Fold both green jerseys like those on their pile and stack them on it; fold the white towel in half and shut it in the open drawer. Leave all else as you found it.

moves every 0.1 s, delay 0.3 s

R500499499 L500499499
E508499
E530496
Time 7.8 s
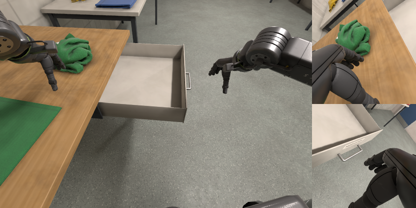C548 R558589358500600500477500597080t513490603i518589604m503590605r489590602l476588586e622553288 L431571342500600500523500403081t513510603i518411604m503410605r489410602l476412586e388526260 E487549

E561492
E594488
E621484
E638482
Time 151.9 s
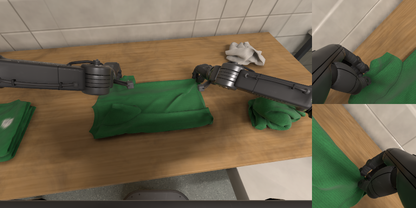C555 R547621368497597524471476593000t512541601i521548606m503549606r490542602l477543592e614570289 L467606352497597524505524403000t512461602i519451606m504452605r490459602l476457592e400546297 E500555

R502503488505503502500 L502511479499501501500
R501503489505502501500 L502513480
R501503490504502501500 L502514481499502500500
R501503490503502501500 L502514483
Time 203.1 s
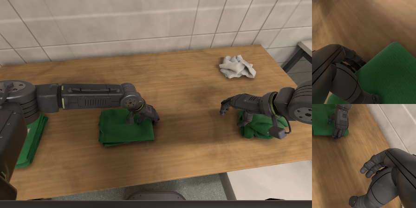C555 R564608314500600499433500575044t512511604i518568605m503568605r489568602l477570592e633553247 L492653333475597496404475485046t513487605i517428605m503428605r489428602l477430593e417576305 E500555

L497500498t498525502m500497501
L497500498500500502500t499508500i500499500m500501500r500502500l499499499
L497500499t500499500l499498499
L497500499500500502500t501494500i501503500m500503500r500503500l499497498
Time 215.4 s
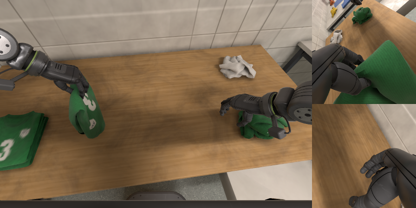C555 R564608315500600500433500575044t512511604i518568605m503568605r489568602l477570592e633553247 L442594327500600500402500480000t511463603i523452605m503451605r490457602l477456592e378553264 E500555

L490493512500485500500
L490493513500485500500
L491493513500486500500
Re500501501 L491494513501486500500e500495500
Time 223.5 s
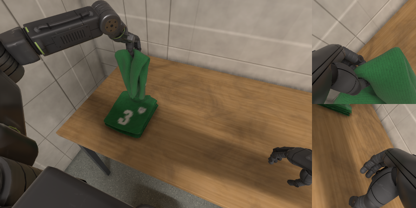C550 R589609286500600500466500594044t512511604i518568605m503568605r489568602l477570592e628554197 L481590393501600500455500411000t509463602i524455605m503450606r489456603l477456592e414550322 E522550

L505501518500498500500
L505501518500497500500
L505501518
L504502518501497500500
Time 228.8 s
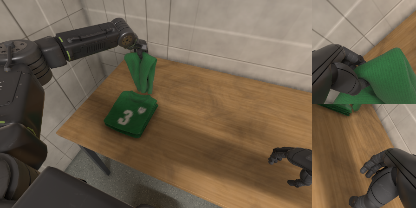C550 R589609285500600500466500594044t512511604i518568605m503568605r489568602l477570592e628554197 L486602407504599510465511407000t509462602i524455605m503450606r489456603l477456592e424555328 E522550

L491504478502500499500
L492505479502500498500
L492506479503500498500
L492506479503500498500
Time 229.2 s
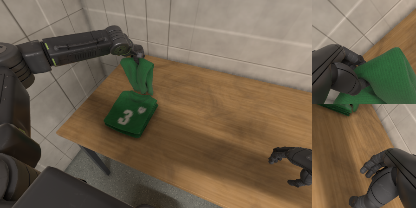C550 R589609285500600500466500594044t512511604i518568605m503568605r489568602l477570592e628554197 L483603399505599514465515408000t509462602i524455605m503450606r489456603l477456592e415555323 E522550

L492506479503500499500
L492507480503500499500
L492508480503500499500
L493508480503500498500
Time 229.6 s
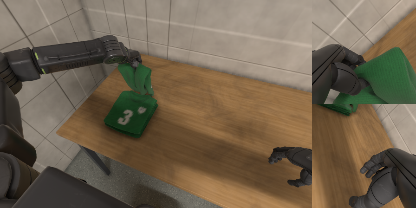C550 R589609286500600500466500594044t512511604i518568605m503568605r489568602l477570592e628554197 L480606391507598518465520408000t509462602i524455605m503450606r489456603l477456592e407557318 E522550

L493508481503500498500
L493507483
L495506486502500499500
L496504489
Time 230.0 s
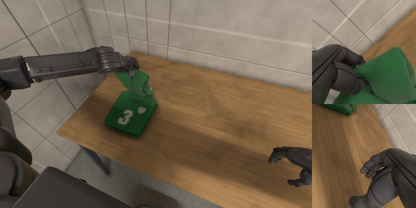C550 R589609286500600500466500594044t512511604i518568605m503568605r489568602l477570592e628554197 L477608385509597523466524409000t509462602i524455605m503450606r489456603l477456592e403558313 E522550

hold
L499500496
hold
hold
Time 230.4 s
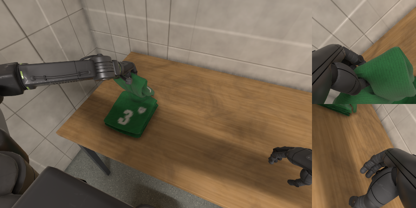C550 R589609286500600500466500594044t512511604i518568605m503568605r489568602l477570592e628554197 L476610381509597524466526410000t509462602i524455605m503450606r489456603l477456592e400559311 E522550

L499499499
hold
L499500498
L498501496501500500500
L497504492
L496506489502500499500
L495508486502500499500
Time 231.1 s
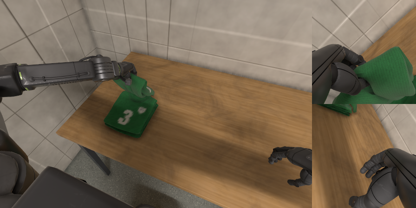C550 R589609286500600500466500594044t512511604i518568605m503568605r489568602l477570592e628554197 L476611380509597524466526410000t509462602i524455605m503450606r489456603l477456592e400559310 E522550

L494508485503500499500
L494510483503500499500
L493511483503500499500
L493511483503500499500
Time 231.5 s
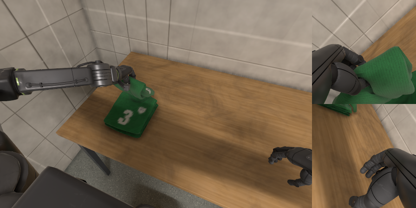C550 R589609286500600500466500594044t512511604i518568605m503568605r489568602l477570592e628554197 L475613377510596527466528410000t509462602i524455605m503450606r489456603l477456592e398559308 E522550

L494511484503501499500
L494512484503500499500
L494512484502500499500
L494512485503500499500
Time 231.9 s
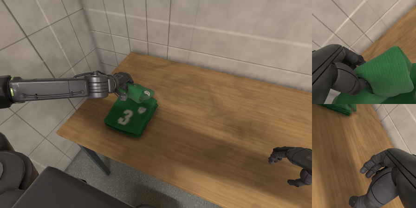C550 R589609286500600500466500594044t512511604i518568605m503568605r489568602l477570592e628554197 L472617372511595530466532411000t509462602i524455605m503450606r489456603l477456592e395560305 E522550

L494512485503500499500
L494513485503500498500
L494513485
L495514486503500499500
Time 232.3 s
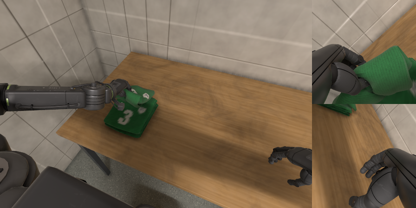C550 R589609286500600500466500594044t512511604i518568605m503568605r489568602l477570592e628554197 L471621367512593534467536413000t509462602i524455605m503450606r489456603l477456592e393561302 E522550

L495514486503500499500
L495515486503501499500
L494515486502500499500
L494515487502500499500
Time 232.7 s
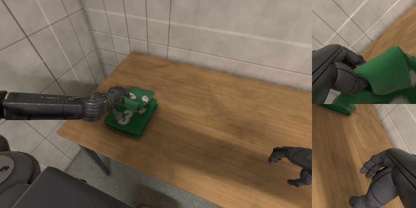C550 R589609286500600500466500594044t512511604i518568605m503568605r489568602l477570592e628554197 L469627362514592537467540414000t509462602i524455605m503450606r489456603l477456592e392562299 E522550

L495515487503500499500
L495515487503500499500
L495515487503500499500
L495515487503500499500
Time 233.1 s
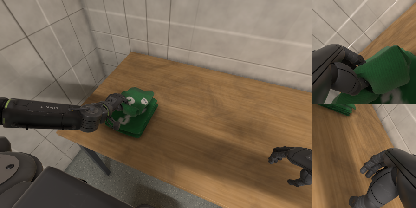C550 R589609286500600500466500594044t512511604i518568605m503568605r489568602l477570592e628554197 L467632358515590540468543416000t509462602i524455605m503450606r489456603l477456592e391563298 E522550

L495516487503500498500
L495516488503500498500
L496515489503500499500
L497512491503500499500e504505504
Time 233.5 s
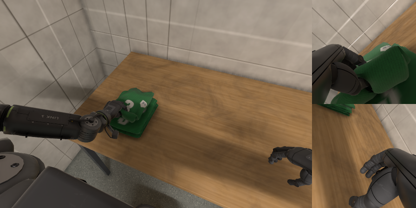C550 R589609286500600500466500594044t512511604i518568605m503568605r489568602l477570592e628554197 L466637354516589543468546417000t509462602i524455605m503450606r489456603l477456592e391565298 E522550

L497509493
L498506495r500503499
hold
L499502498
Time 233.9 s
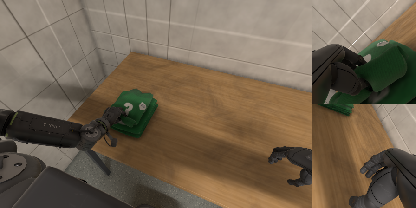C550 R589609286500600500466500594044t512511604i518568605m503568605r489568602l477570592e628554197 L464642351518587547469550419000t509462602i524455605m503450606r489456603l477456592e392568299 E522550

hold
hold
hold
L499500498
L498500496
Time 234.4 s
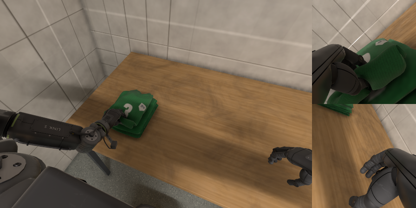C550 R589609286500600500466500594044t512511604i518568605m503568605r489568602l477570592e628554197 L464643350518587547469550419000t509462602i524455605m503450606r489456603l477456592e393568299 E522550

L497500494
L497500492499500500500
L497500491
L496500490
L496500489499500501500
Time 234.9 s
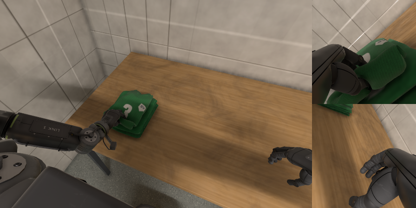C550 R589609286500600500466500594044t512511604i518568605m503568605r489568602l477570592e628554197 L463643349518587546469550419000t509462602i524455605m503450606r489456603l477456592e392568298 E522550

L496500489498500501500
L496500489
L496500490
L497500492
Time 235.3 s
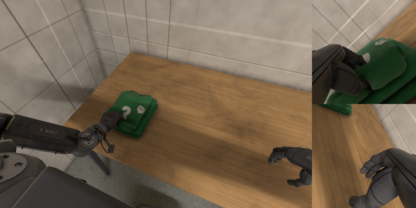C550 R589609286500600500466500594044t512511604i518568605m503568605r489568602l477570592e628554197 L462643345517587545469549418000t509462602i524455605m503450606r489456603l477456592e391567297 E522550

L498500494499500500500
hold
hold
hold
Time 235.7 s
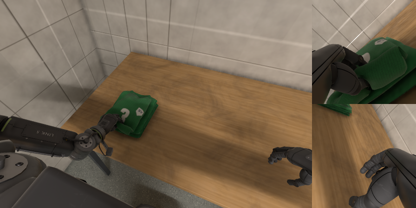C550 R589609286500600500466500594044t512511604i518568605m503568605r489568602l477570592e628554197 L462643343517588545468548418000t509462602i524455605m503450606r489456603l477456592e391566296 E522550

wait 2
Lt507477487i493513494m501511495r501502499
L500500500t505488495i493507497m500507497r501499499l500497500
Lt504503501i495500500m500502499r501496499l500494500
L500500501t504508502i497498500m500501499r500495499l499493500
L500499502t506512502i498495500m500498499r500492500l500495500
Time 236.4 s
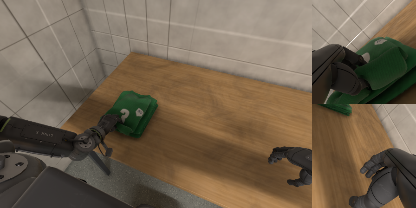C550 R589609286500600500466500594044t512511604i518568605m503568605r489568602l477570592e628554197 L461643342517588544468547418000t509462602i523455605m503450606r489456603l477456592e390566296 E522550

Lt506507501i499497499m500500499r500496500l500497500
L501499501t504510500i499492499m500495500r500494500l500493500
L501499501t503506500i500496500m500498500r500498500l500496500
Lt501510499i500493500m500493500r500494500l500493500
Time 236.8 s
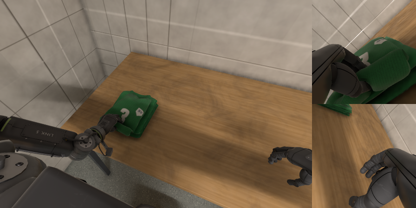C550 R589609286500600500466500594044t512511604i518568605m503568605r489568602l477570592e628554197 L462643343517588544468547418010t512472604i518450605m503450605r489449602l477449592e391566296 E522550

L500498500t500506500i500498501m500496501r500496500
Lt500509499i500495500m500493500r500493500l500493500
Lt499502500
L499498499t498501500i500495500m500494500r500495500l500495500
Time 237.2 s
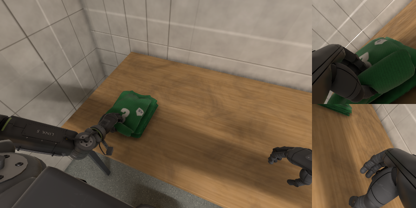C550 R589609286500600500466500594044t512511604i518568605m503568605r489568602l477570592e628554197 L462643343517588544468547418024t515481604i517444605m503445605r490445602l477443592e391566296 E522550

L499498497500500501500
L496498491499500501500r500498500
L494498484498501502500
L492497478498503502500t500499500
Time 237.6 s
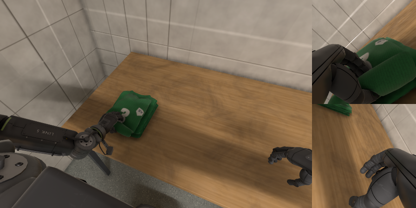C550 R589609286500600500466500594044t512511604i518568605m503568605r489568602l477570592e628554197 L462643343517588544468547418033t513485604i517439605m503439605r489439602l477437592e390566296 E522550

L491496476497504503500t500500501i500499500m500499500r500499500l500499500
L492495480497504503500
L493494486497504503500t500501500i500498500m500498500r500498500l500498500
L493492490496504503500m500499500
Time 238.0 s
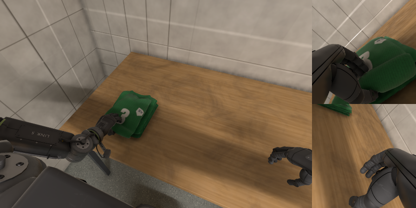C550 R589609286500600500466500594044t512511604i518568605m503568605r489568602l477570592e628554197 L460642338516590542466545417034t513484604i517438605m503437605r489437602l477436592e388563292 E522550

L493490493495504504500t500502500i500498500m500498500r500498500l500498500
L492487495495505504500m500499500
L491484496495505504500t500502500i500498500m500498500r500498500l500498500
L490481498495505504500
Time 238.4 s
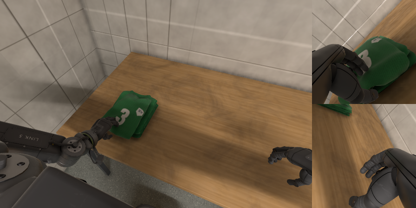C550 R589609286500600499466500594044t512511604i518568605m503568605r489568602l477570592e628554197 L457640333514592537460539417037t512485604i517436605m503436605r489436602l477434592e386558288 E522550

L489479498494505504500t500502500i500498500m500498500r500498500l500498500
L488478500493506504500
L487476501493506504500t500502500r500498500l500498500
L487475502493506504500i500499500m500499500
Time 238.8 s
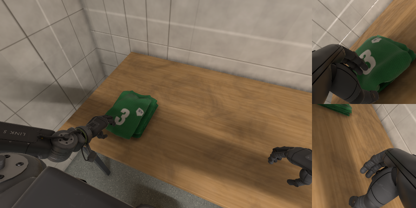C550 R589609286500600500466500594044t512511604i518568605m503568605r489568602l477570592e628554197 L455635332511594531454533417040t512487605i517434605m503434605r489434602l477432592e384553283 E522550

L488476503494506504500
L491479503495505503500
L493484502496504502500
L496490501
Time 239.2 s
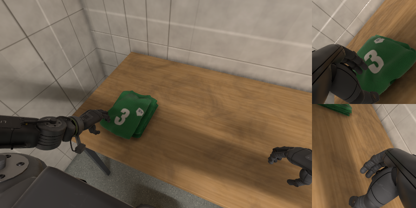C550 R589609286500600500466500594044t512511604i518568605m503568605r489568602l477570592e628554198 L450627332508597521446522419044t512489605i517433605m503433605r489432602l477430592e382541275 E522550

hold
hold
hold
hold
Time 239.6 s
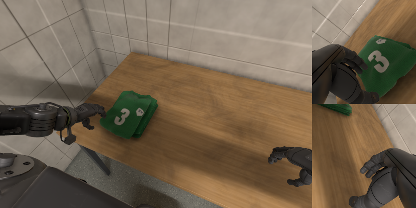C550 R589609286500600500466500594044t512511604i518568605m503568605r489568602l477570592e628554197 L447622333506598516442517420044t512489605i517432605m503432605r489432602l477430592e383535274 E522550

B499506500
B498516500
L497500500500500500500 B498526501
B497536501
B495545501
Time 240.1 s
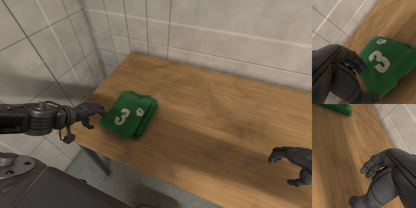C550 R588609286499600500466500594044t512511604i518568605m503568605r489568602l477570592e625554198 L447621333506598516442517420044t512489605i517432605m503432605r489432602l477430592e381535274 E522550

L498501500 B494553501
B494558501
B494561501
B494561502
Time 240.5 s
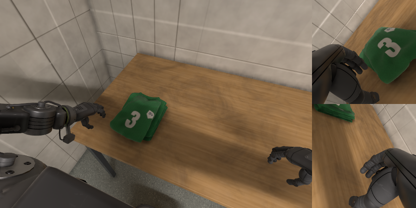C550 R588609286500600500466500594044t512511604i518568605m503568605r489568602l477570592e627554198 L446621333506599516442517420044t512489605i517432605m503432605r489432602l477430592e382535274 E522550

B494561502
B494558501
B495553501
B496546501
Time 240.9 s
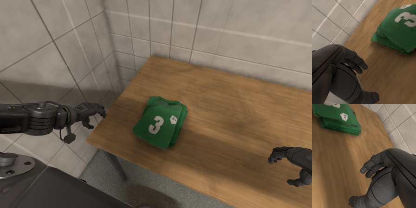C550 R589609286500600499466500594044t512511604i518568605m503568605r489568602l477570592e625554198 L447622333506598516442517420044t512489605i517432605m503432605r489432602l477430592e380535275 E522550

B496538501
B497529500
B498518500
B499507500
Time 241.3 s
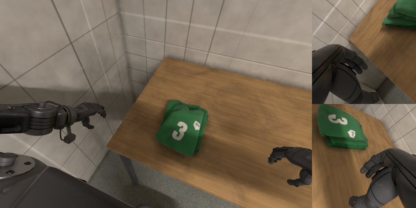C550 R589609286500600499466501594044t512511604i518568605m503568605r489568602l477570592e629554197 L448622333506598516442517420044t512489605i517432605m503432605r489432602l477430592e385535274 E522550

hold
hold
hold
hold
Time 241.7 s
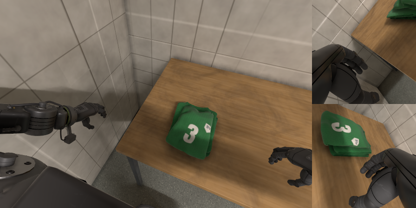C550 R590609286500600499466501594044t512511604i518568605m503568605r489568602l477570592e629554197 L448622333506598516442517420044t512489605i517432605m503432605r489432602l477430592e385535274 E522550

hold
hold
hold
hold
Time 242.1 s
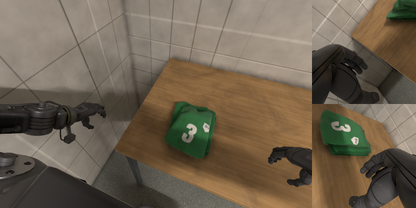C550 R589609286500600500466500594044t512511604i518568605m503568605r489568602l477570592e628554198 L447621333506599516442517420044t512489605i517432605m503432605r489432602l477430592e383535274 E522550

E492501
E469507
E441513
E422518
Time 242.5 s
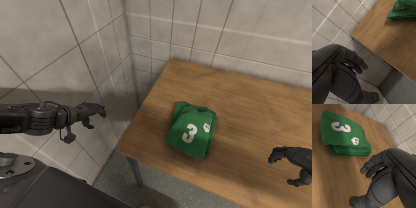C550 R589609286500600500466500594044t512511604i518568605m503568605r489568602l477570592e628554197 L447621333506598516442517420044t512489605i517432605m503432605r489432602l477430592e383535274 E522550

E425517
E448512
hold
hold
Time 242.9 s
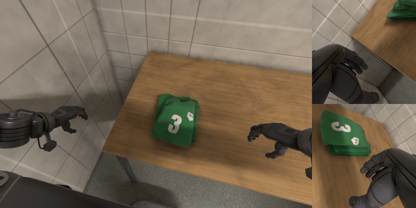C553 R574608306500600500444500583044t512511604i518568605m503568605r489568602l477570592e634553229 L425621317502598517463517408044t512489605i517432605m503432605r489432602l477430592e378534244 E508553

hold
hold
hold
hold
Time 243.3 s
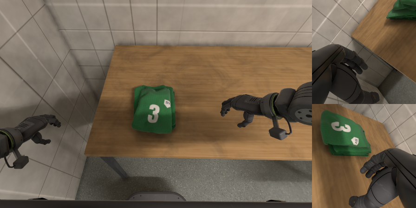C554 R564608315500600500434500575044t512511604i518568605m503568605r489568602l477570592e633553247 L415620306500598517476517404044t512489605i517432605m503432605r489432602l477430592e378534228 E500555

R500499499 L500499499
R500495499e500496500 L500495499e500495500
R500487499e500488500 L500487499e500488500
R500478499e500480500 L500478499e500479500
R500473499e500475500 L500473499e500474500
R500472499e500473500 L500472499e500473500
R500476499e500474500 L500476499e499476501
